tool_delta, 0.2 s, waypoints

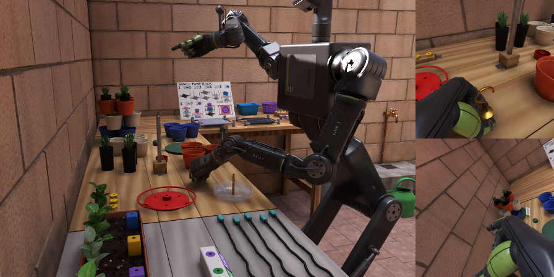R -115 -29 1398, -91 24 -33, -32 9 94, 72, tips 15 -12 123, 15 105 124, 6 44 75, -10 40 67, -21 39 60. L -33 452 1265, -7 83 55, 99 0 12, 11, tips 15 -28 125, 15 -64 125, 6 -43 74, -10 -40 66, -21 -39 59. Base. Camera 469, 0 23 97, 100 0 0

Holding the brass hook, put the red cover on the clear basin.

R500500500500500500501t500500500i501500501m500500500r500500500l500499500 L487504447500501500489t501489497i501510497m500500495r500500495l501499495
